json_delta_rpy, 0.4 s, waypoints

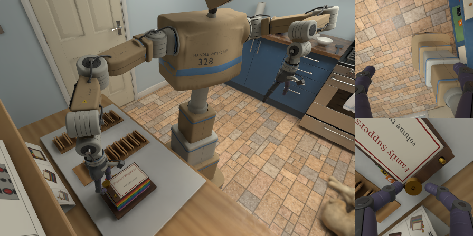R 324 -624 125, 0 0 -100, 87 -50 0, 34, tips 0 -26 146, 0 25 147. L 321 217 266, -3 -1 -100, 0 -100 1, 126, tips 0 72 146, 0 -71 147. Base. Camera 759 -580 786, -65 37 -67, 47 88 4

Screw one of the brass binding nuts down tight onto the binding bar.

{"right": {"position": {"x": 0.1, "y": -0.3, "z": 0.1}, "rotation": {"roll": 0.2, "pitch": 0.0, "yaw": 51.8}, "grip": 0.28, "thumb": {"thumb_x": 0.0, "thumb_y": -0.6, "thumb_z": 0.0}}, "left": {"position": {"x": 0.2, "y": 0.0, "z": 0.1}, "thumb": {"thumb_x": 0.0, "thumb_y": 0.3, "thumb_z": -0.1}, "index": {"index_x": 0.0, "index_y": 0.1, "index_z": 0.1}}, "base": {"forward": -0.1, "left": 0.0, "turn_left": 0.0}}
